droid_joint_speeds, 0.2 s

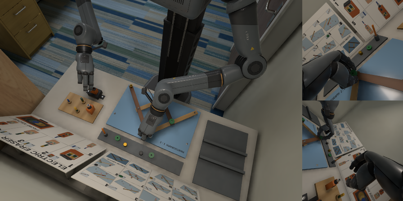R joints 17 62 -56 115 -9 -20 47, 533 -116 990, 46 11 -88, 58 72 39, 30, tips 17 23 123, 26 70 124, 6 70 124, -13 40 67. L joints 12 46 -50 105 4 -60 68, 524 195 879, 0 1 -100, -100 -8 0, 15, tips 17 -31 123, 25 -63 124, 6 -62 124, -13 -41 58. Torso joints 800. Base. Camera 752 357 1696, -40 -25 -88, -58 82 3

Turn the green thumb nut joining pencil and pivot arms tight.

[0.00, -0.01, 0.00, -0.01, 0.00, 0.01, 0.00, 0.68, 0.000, 0.000, 0.000, 0.000, 0.000, 0.000, 0.000, 0.000, 0.000, 0.000, 0.000, 0.000, 0.34, 0.62, -0.34, 0.03, 0.99, 1.11, -1.28, 1.00, 0.000, 0.000, 0.000, 0.000, 0.000, 0.000, 0.000, 0.000, 0.000, 0.000, 0.000, 0.000, 0.003, 0.000, 0.000, 0.00]
